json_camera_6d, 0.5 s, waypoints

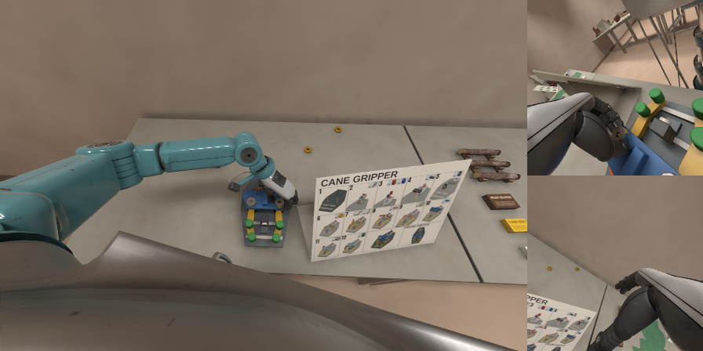R 450 -103 218, 0 54 84, 26 -81 52, 96, tips 15 -12 123, 21 106 124, 4 106 125. L 50 84 606, -1 54 84, -93 -30 19, 22, tips 15 -27 124, 24 -64 125, 6 -65 125. Base. Head 15 57. Camera 1426, 0 -54 -84
{"right": {"position": [0.450, -0.103, 0.218], "rotation": [-0.966, -0.219, 0.139, 0.260, -0.812, 0.522], "gripper": 0.096, "thumb": [0.015, -0.012, 0.123], "index": [0.021, 0.106, 0.124], "middle": [0.004, 0.106, 0.125]}, "left": {"position": [0.050, 0.084, 0.606], "rotation": [-0.355, 0.785, -0.508, -0.935, -0.302, 0.187], "gripper": 0.022, "thumb": [0.015, -0.027, 0.124], "index": [0.024, -0.064, 0.125], "middle": [0.006, -0.065, 0.125]}, "base": [0.000, 0.000, 0.000], "head": [0.264, 1.001]}

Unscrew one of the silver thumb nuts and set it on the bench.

{"right": {"position": [0.450, -0.103, 0.218], "rotation": [-0.966, -0.219, 0.140, 0.260, -0.812, 0.523], "gripper": 0.096, "thumb": [0.015, -0.012, 0.123], "index": [0.021, 0.106, 0.124], "middle": [0.004, 0.106, 0.125]}, "left": {"position": [0.050, 0.084, 0.606], "rotation": [0.670, 0.625, -0.400, -0.742, 0.565, -0.361], "gripper": 0.007, "thumb": [0.016, -0.045, 0.119], "index": [0.023, -0.055, 0.123], "middle": [0.006, -0.055, 0.122]}, "base": [0.000, 0.000, 0.000], "head": [0.262, 1.000]}
